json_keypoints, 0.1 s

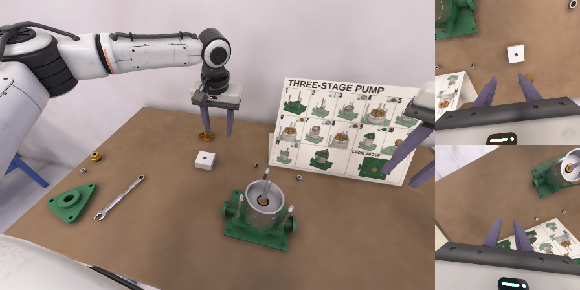R 482 -240 204, 0 0 -100, 42 91 0, 34. L 569 187 131, 19 2 -98, -12 99 0, 61. Base. Head 21 43. Camera 148 30 480, 69 26 -68, 36 -93 0
{"right": {"points": [482.7, -240.2, 323.9, 471.2, -265.0, 204.0, 493.8, -216.0, 203.9]}, "left": {"points": [546.5, 184.6, 248.8, 564.4, 227.3, 130.9, 573.9, 147.1, 131.0]}, "base": [0.0, 0.0, 0.000], "head": [0.366, 0.743]}

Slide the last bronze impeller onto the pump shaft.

{"right": {"points": [482.8, -240.2, 323.6, 471.1, -265.0, 203.7, 493.7, -216.0, 203.6]}, "left": {"points": [578.8, 217.3, 231.5, 598.0, 257.4, 114.0, 606.9, 183.1, 113.9]}}
